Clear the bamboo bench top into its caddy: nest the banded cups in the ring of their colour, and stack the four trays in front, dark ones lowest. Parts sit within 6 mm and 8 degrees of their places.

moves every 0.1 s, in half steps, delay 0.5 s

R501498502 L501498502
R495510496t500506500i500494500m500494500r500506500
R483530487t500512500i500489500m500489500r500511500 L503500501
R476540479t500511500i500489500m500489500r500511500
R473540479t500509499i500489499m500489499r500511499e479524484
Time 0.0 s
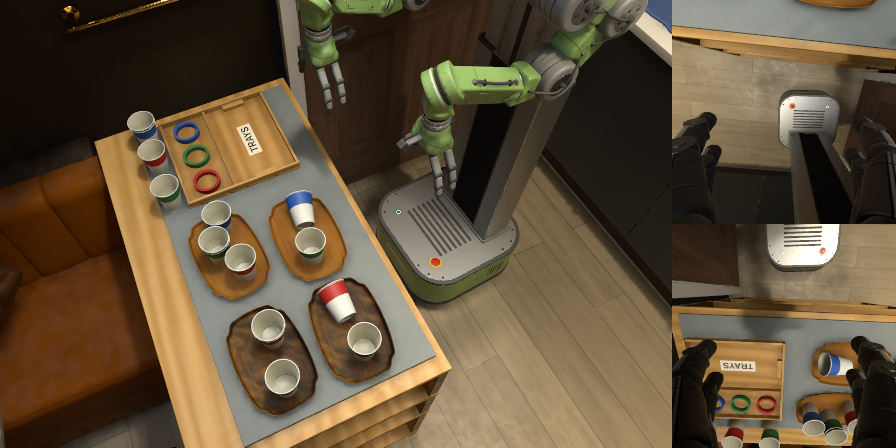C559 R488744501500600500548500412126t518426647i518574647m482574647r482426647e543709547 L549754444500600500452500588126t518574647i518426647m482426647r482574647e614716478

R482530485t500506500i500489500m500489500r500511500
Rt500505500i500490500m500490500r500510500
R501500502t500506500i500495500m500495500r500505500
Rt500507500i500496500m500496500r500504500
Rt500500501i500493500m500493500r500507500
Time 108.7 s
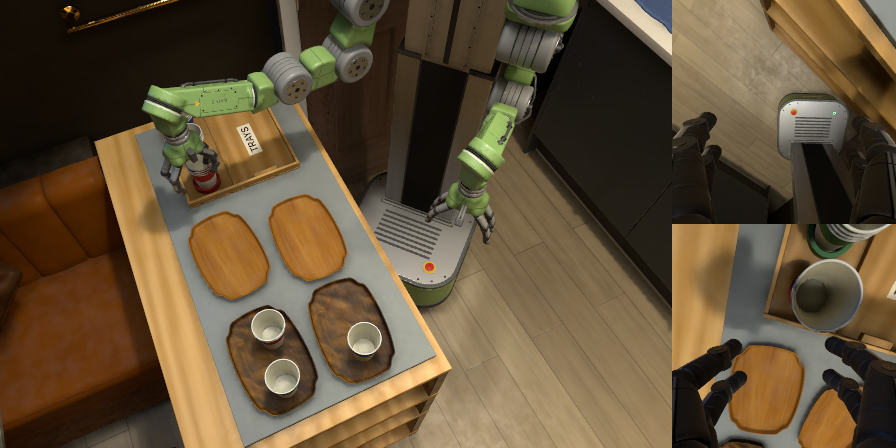C559 R406778455501600500573499568081t519452647i518548647m482548647r482452647e468736496 L571789426500600500410500543126t518574647i518426647m482426647r482574647e604751491

R502498503
hold
hold
hold
hold
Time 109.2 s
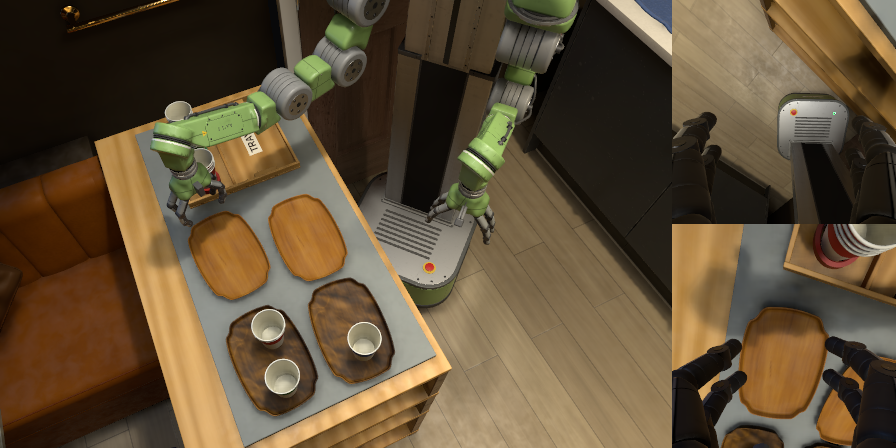C559 R412782436500600500574500568081t519452647i518548647m482548647r482452647e467737486 L572789426500600500410500543126t518574647i518426647m482426647r482574647e604751491

R501500502
hold
R501498502
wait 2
B503502504
B511510514
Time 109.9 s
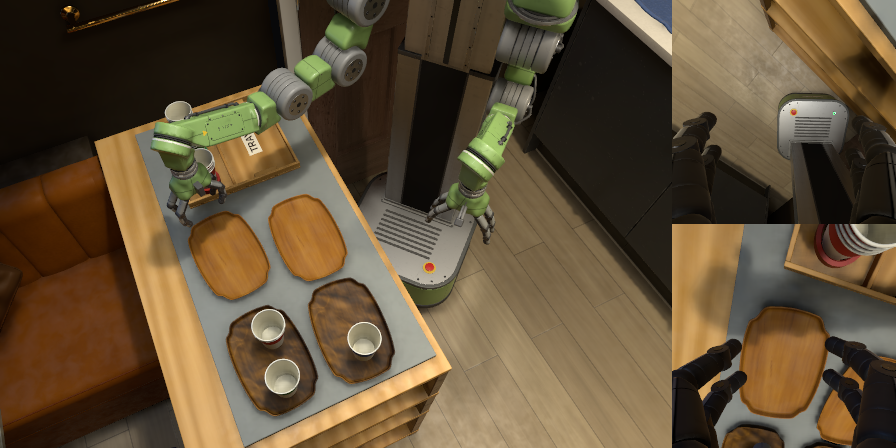C559 R412782436500600500574500568081t519452647i518548647m482548647r482452647e468738487 L572789426500600500410500543126t518574647i518426647m482426647r482574647e604751491

B522520529
B531530543
B538537552
B541540556
B539538554
B534534548
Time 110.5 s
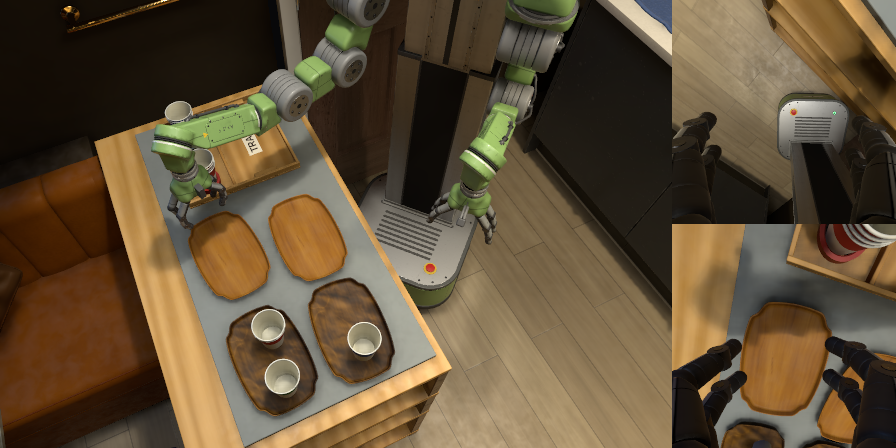C559 R413782433500600499572500569081t519452647i518548647m482548647r482452647e469738483 L573788425500600500409500541126t518574647i518426647m482426647r482574647e605751489

B526526537
B516515523
hold
hold
hold
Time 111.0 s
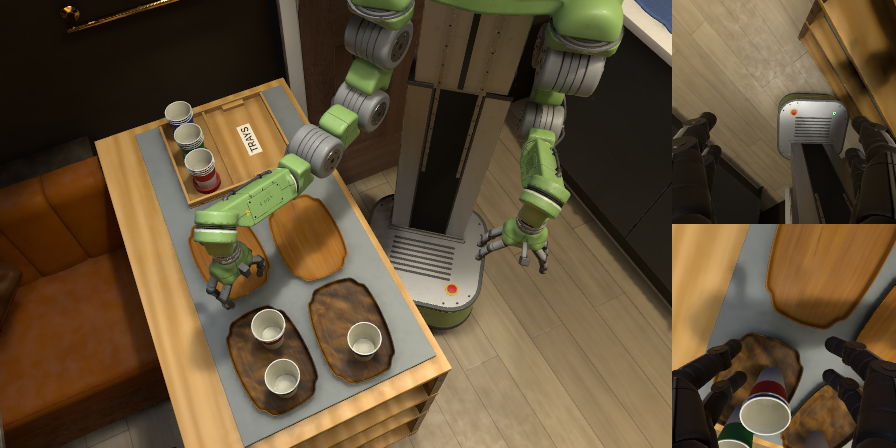C559 R444783378500600501558500581081t519452647i518548647m482548647r482452647e488737440 L603789400500600501403500523126t518574647i518426647m482426647r482574647e620751472

hold
hold
hold
hold
hold
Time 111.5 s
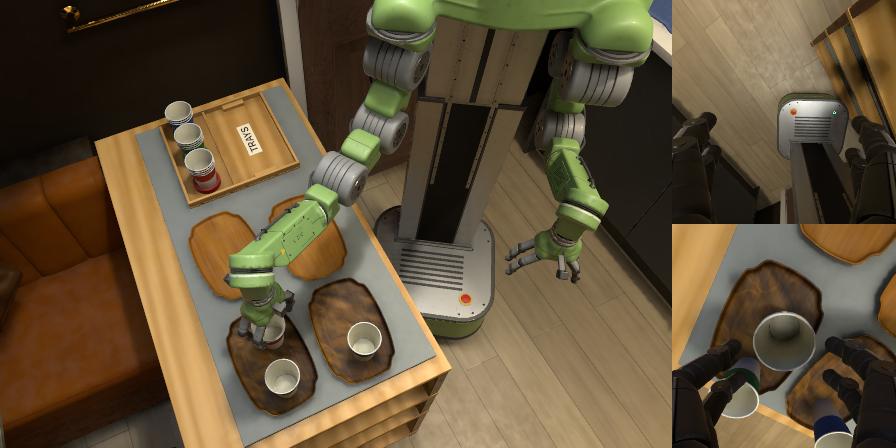C559 R458782361500600500552500585081t519452647i518548647m482548647r482452647e498738425 L615789395500600500401500516126t518574647i518426647m482426647r482574647e628751467

hold
hold
R499514505
R497528507t500503500i500498500m500497500r500502500
R497530507i500497500m500496500r500503500
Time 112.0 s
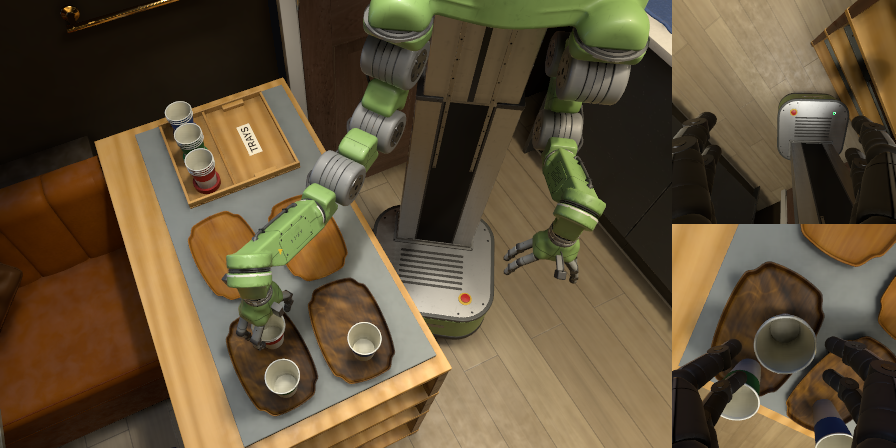C559 R458782361500600500552500586081t519452647i518548647m482548647r482452647e498737425 L615789394500600500401500516126t518574647i518426647m482426647r482574647e627751467

R500524504
R502514503t500499500i500499500m500499500r500501500
Rt500502500i500497500m500497500r500503500
Rt500501500i500500499m500501500r500500499
Rt500502500i500496500m500496500r500504500
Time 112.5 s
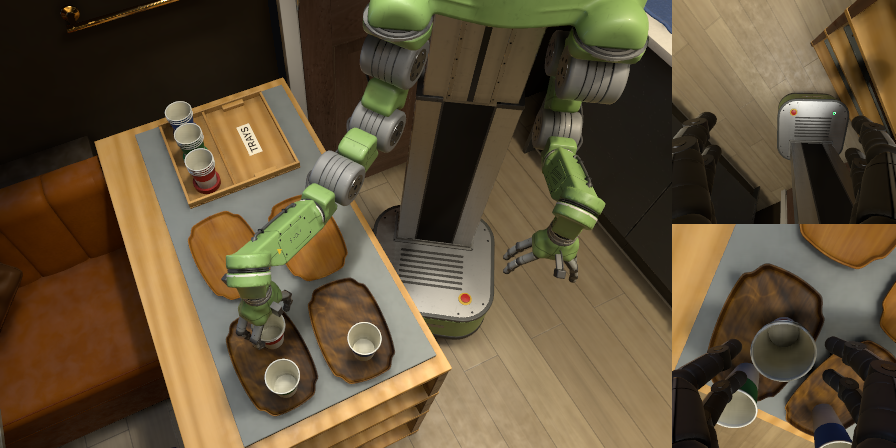C559 R457785362500600500552500586080t519452647i518548647m482548647r482452647e497739425 L614789395500600500401500516126t518574647i518426647m482426647r482574647e627751467

Rt500502500i500498500m500498500r500502500
Rt500505500i500495500m500495500r500505500
Rt500505500i500495500m500495500r500505500
Rt500505500i500495500m500495500r500505500
Rt500501500i500495500m500500499r500499500
Rt500502500i500497500m500496500r500504500
hold
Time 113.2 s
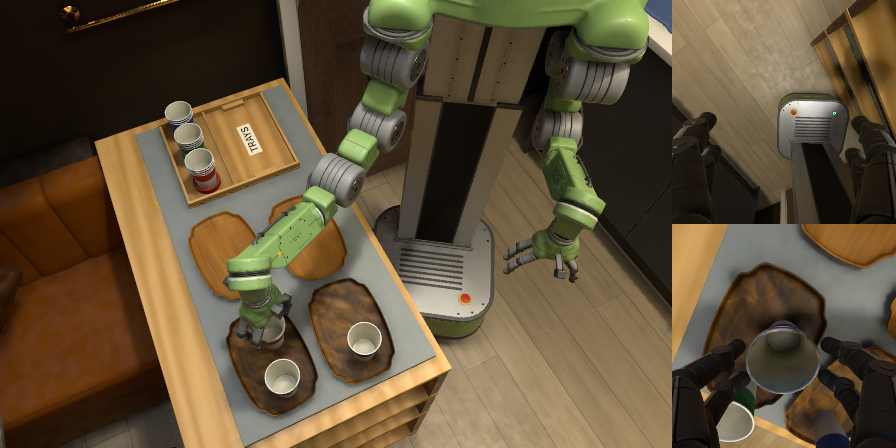C559 R457789362500600500552500585072t519456647i518543647m482543647r482457647e498742426 L614789395500600500401500516126t518574647i518426647m482426647r482574647e627751467

hold
Rm500497500
hold
hold
R501480502
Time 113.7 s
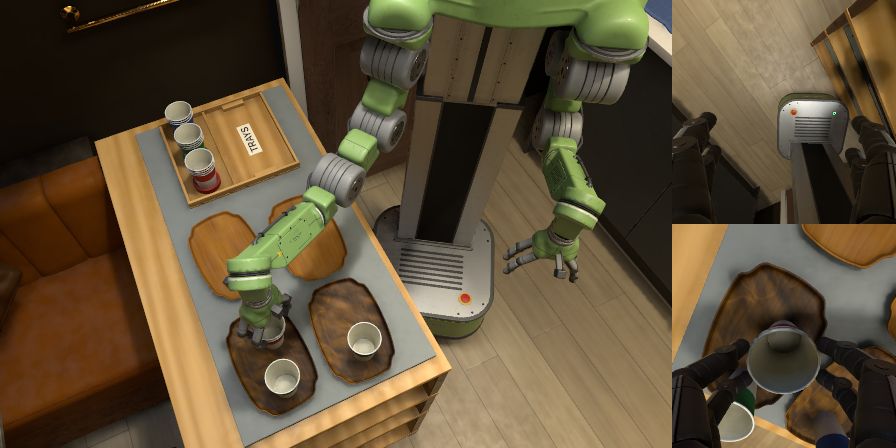C559 R457789362500600500552500585064t519459647i518539647m482540646r482459647e498742426 L614789395500600500401500516126t518574647i518426647m482426647r482574647e627751467

R501460502
R503434501
R502416503
R497408511
R493414520
R489446532
R485478537e499474522 Le499502498
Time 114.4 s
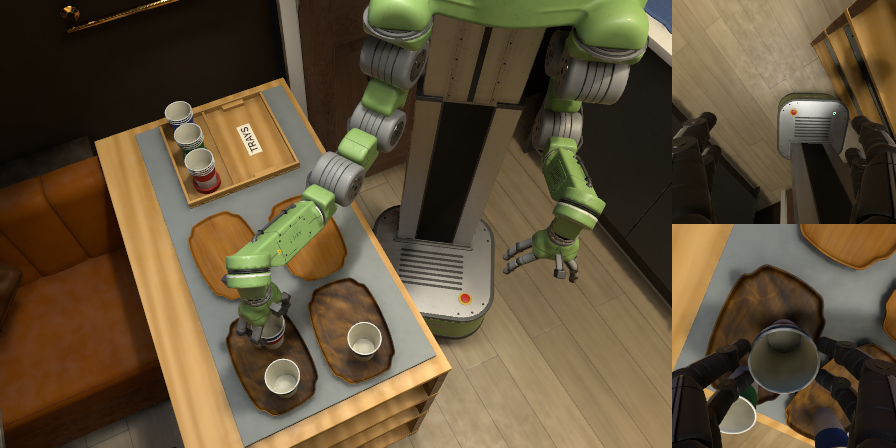C559 R457785362500600500552500585063t519460647i518539647m482540647r482460647e497739426 L614789395500600500401500516126t518574647i518426647m482426647r482574647e627751467

R489496525
hold
hold
hold
hold
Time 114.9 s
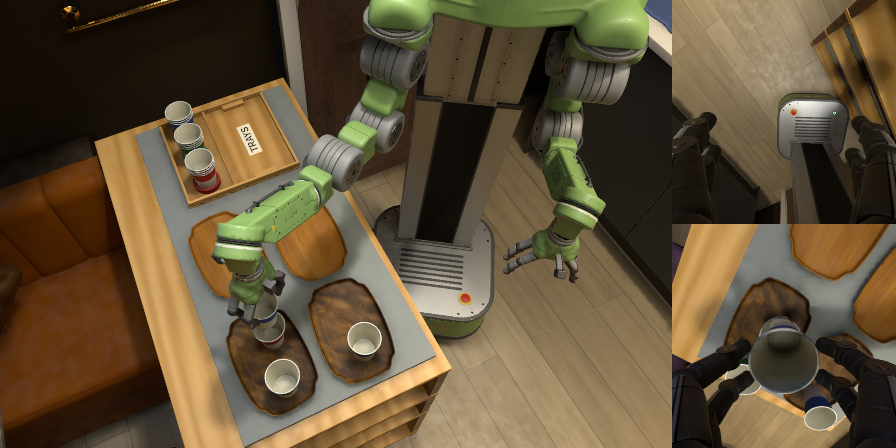C559 R455765366500600499552501585063t519460647i518539647m482540647r482461647e496726427 L615789395500600500401500516126t518574647i518426647m482426647r482574647e627751467

R502498503
R495498515
R481496535
R466494560
R451494582
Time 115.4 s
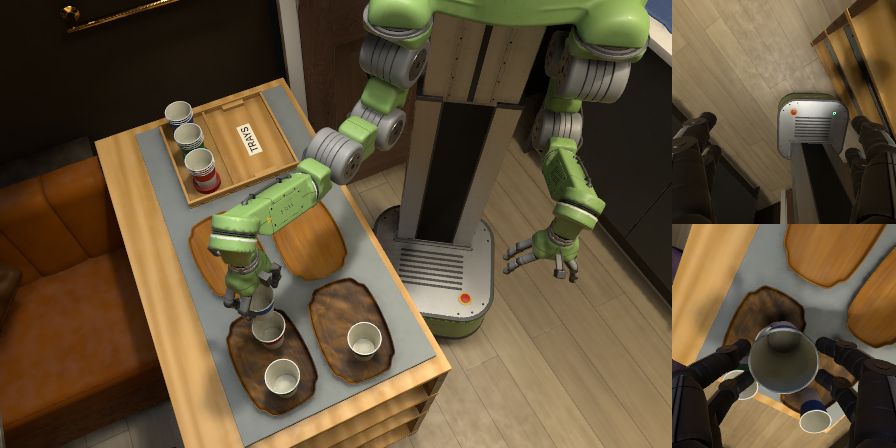C559 R454764369500600500552500585062t519460647i518539647m482539647r482461647e496725429 L614789395500600500401500516126t518574647i518426647m482426647r482574647e627752467

R445492595
R444492598
R446492597e486502543
R449492598e484506540
R449492598e484502540
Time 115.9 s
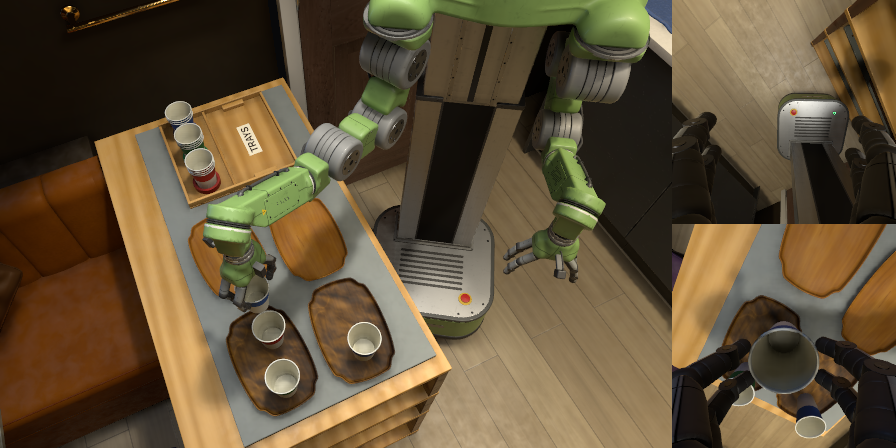C559 R449764376500600500552500585062t519460647i518539647m482539647r482461647e496725433 L614789395500600500401500516126t518574647i518426647m482426647r482574647e627752467

R450490600e484496540
R451492601e483500538
R452492600
R453492602
R453490602
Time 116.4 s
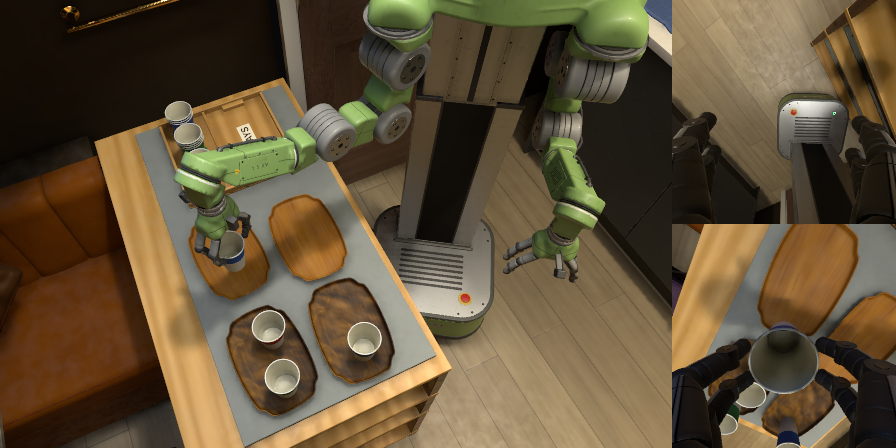C559 R434762402500600499552501585062t519461647i518539647m482539647r482461647e492725446 L614789395500600500401500516126t518574647i518426647m482426647r482574647e627752466

R456492603e475496536
R456492603
R457492604
R459490603
R462492604501502502500
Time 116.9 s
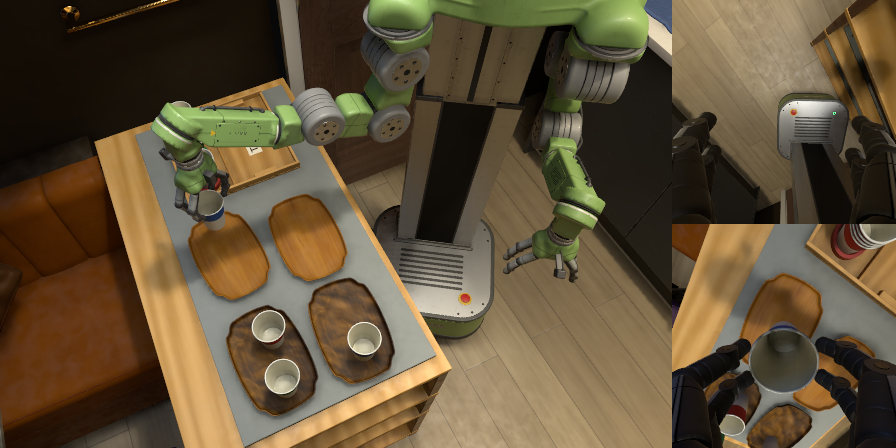C559 R420760429500600499552501585062t519461647i518539647m482539647r482461647e487724457 L614789395500600500401500516126t518574647i518426647m482426647r482574647e627752466

R462492604
R463490606
R463490606
R463492606
R464492605
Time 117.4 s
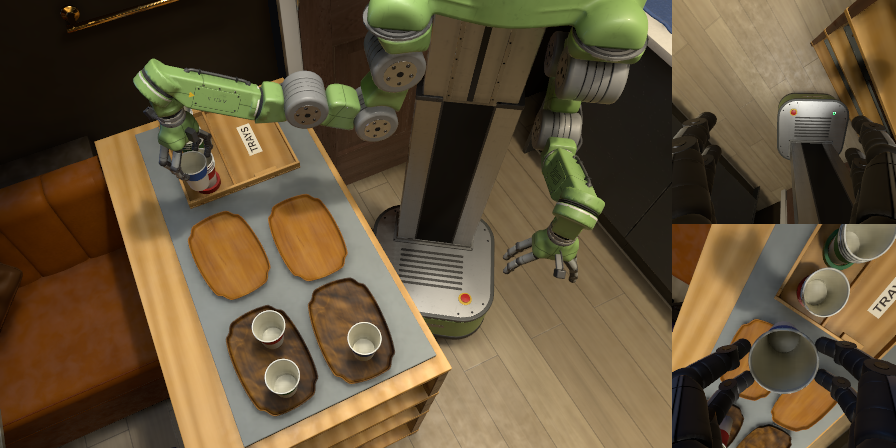C559 R407759457501600499552500585062t519461647i518539647m482539647r482461647e479721467 L614789395500600500401500516126t518574647i518426647m482426647r482574647e627752466

R466492604
R465494606e459492552 Le500498500
R467498605e457496553 Le500496500
R466506604
R470518587
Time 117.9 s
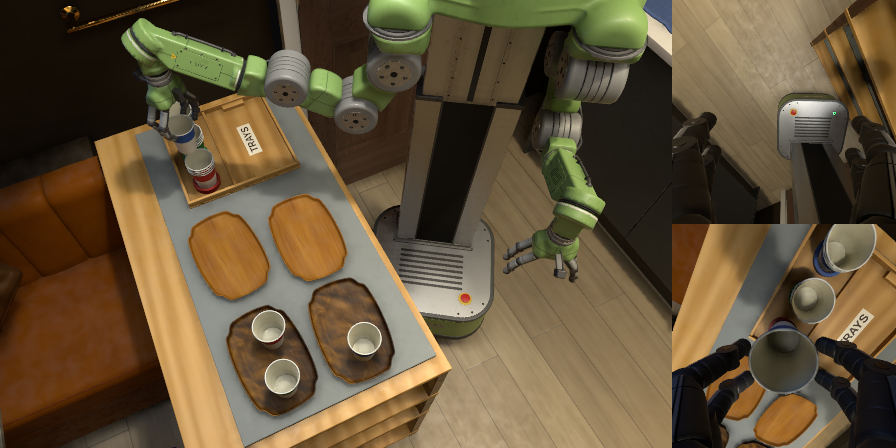C559 R396757485501600499553500585062t519461647i518539647m482539647r482461647e470717479 L614789395500600500401500516126t518574647i518426647m482426647r482574647e627752466

R480530561
R491528531
hold
R501502497
hold
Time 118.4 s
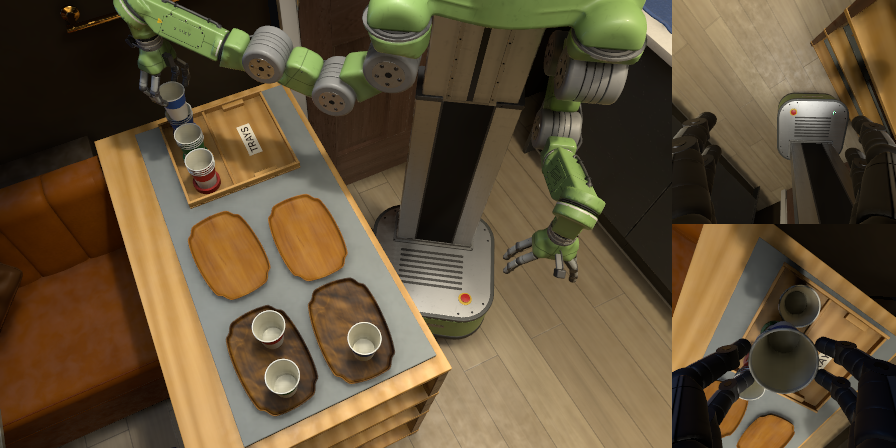C559 R387757514501600499553500585062t519461647i518539647m482539647r482461647e458712494 L614789395500600500401500516126t518574647i518426647m482426647r482574647e627751466

R502498499
R502508499
R502528499
R501552497
R501572497
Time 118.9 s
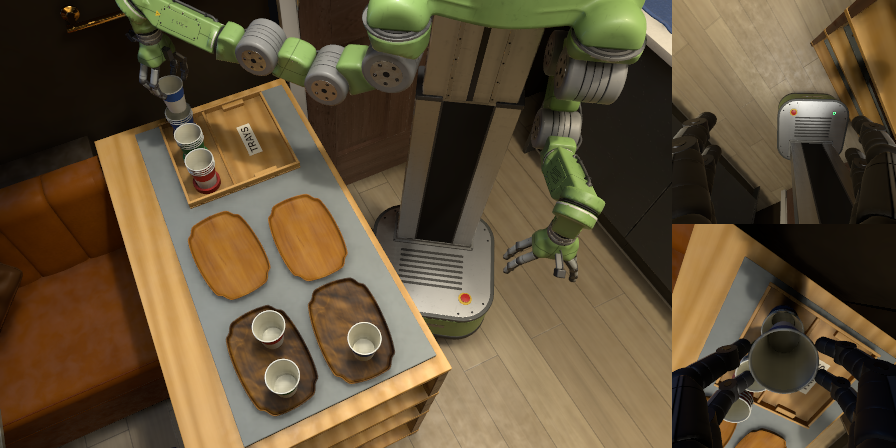C559 R383762523500600499553500585062t519461647i518539647m482539647r482461647e455713499 L614789395500600500401500516126t518574647i518426647m482426647r482574647e627751467

R502576499 L502500499
R503562501
R503544501
R504532500
R502518499m500499500r500501500
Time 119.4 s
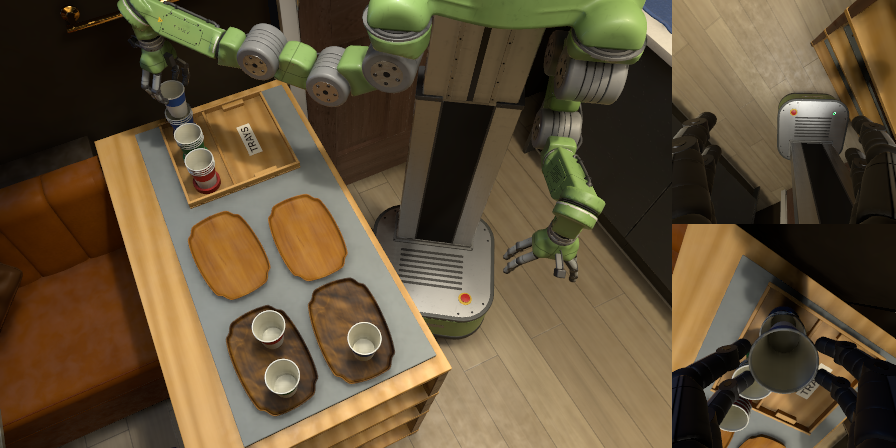C559 R383768523500600500553500585062t519461647i518539647m482539647r482461647e456717498 L614789395500600500401500516126t518574647i518426647m482426647r482574647e627751467

R502508499t500497500i500503500m500502500r500498500
Rt500494500i500507500m500506500r500494500
Rt500493500i500508500m500507500r500493500
Rr500494500
hold
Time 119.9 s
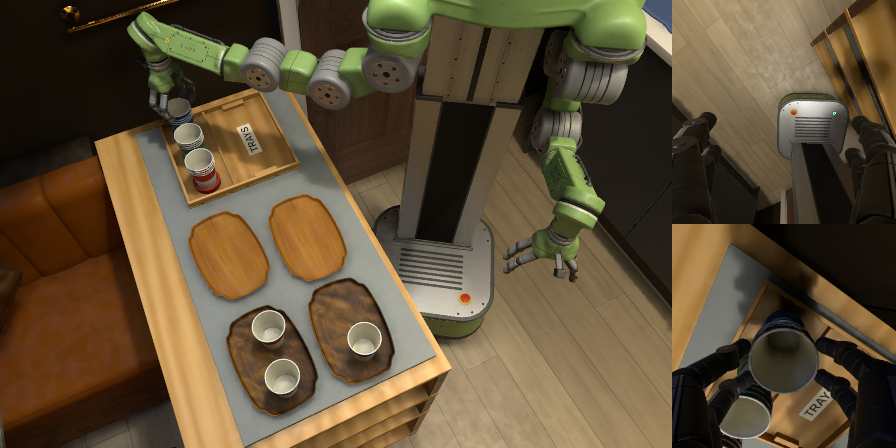C559 R383784523500600500553500585062t519461647i518539647m482539647r482461647e456726498 L614789395500600500401500516126t518574647i518426647m482426647r482574647e627751466

hold
hold
hold
hold
hold
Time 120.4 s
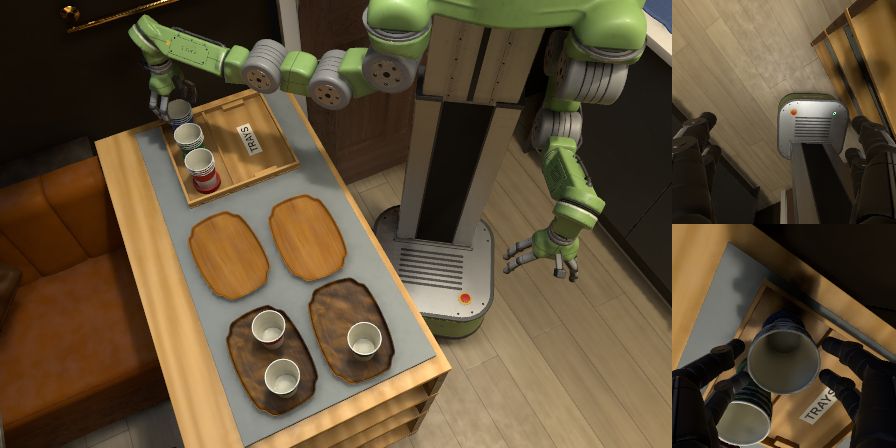C559 R383785522500600500553500585076t519454647i518546647m482545647r482455647e456727498 L614789395500600500401500516126t518574647i518426647m482426647r482574647e627751466

hold
R505498497
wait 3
R503498501
R502494499
R505476492
R512458481t500498500i500502500m500502500r500498500
R528460449
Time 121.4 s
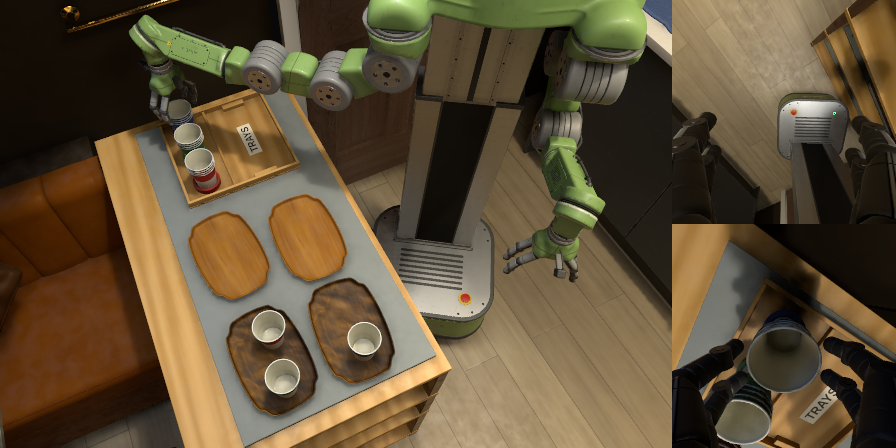C559 R383785522500600500553500585077t519453647i518546647m482546647r482453647e457727498 L614789395500600500401500516126t518574647i518426647m482426647r482574647e627751466

R541476415
R548490400
R548496397
R548502397
R549504399
R549504399
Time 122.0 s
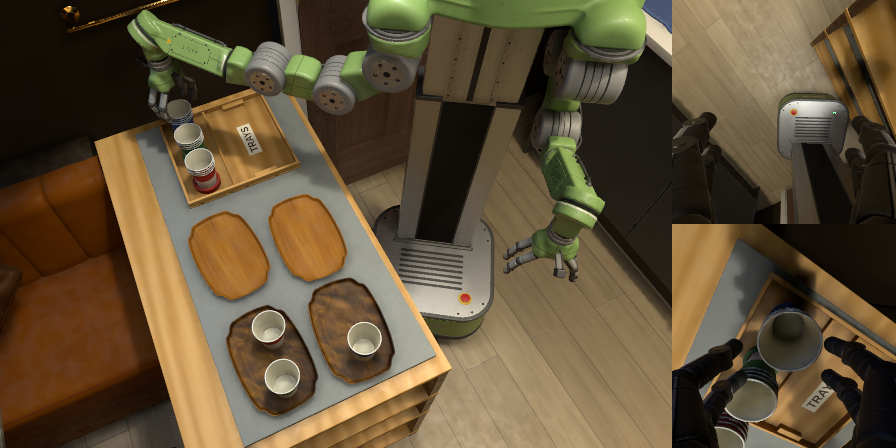C559 R386779517499600500553500585080t519452647i518548647m482547647r482452647e459728495 L614789395500600500401500516126t518574647i518426647m482426647r482574647e627751466

R548504397e543510456
R548506397e544500457 Le500500500
R549504399
R549506399
R548504400
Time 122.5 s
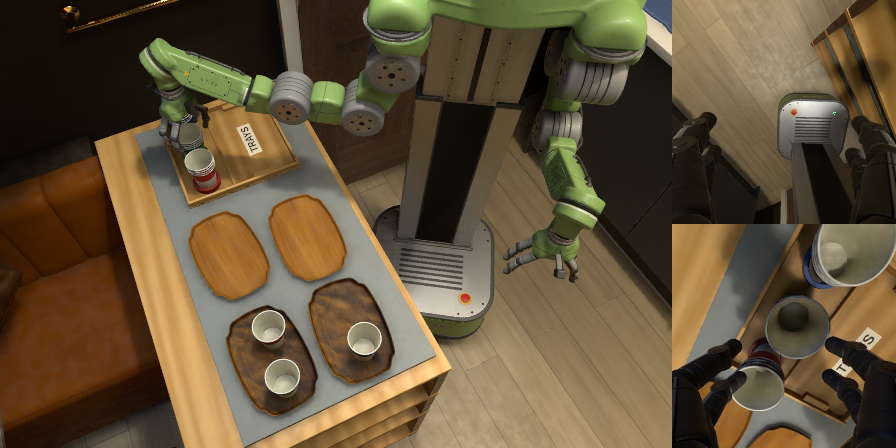C559 R398778490499600500553500585081t519452647i518548647m482548647r482452647e472737481 L614789395500600500401500516126t518574647i518426647m482426647r482574647e627751466

R548504400
R548504400
R548502400
R549502401500498500500
R549504401
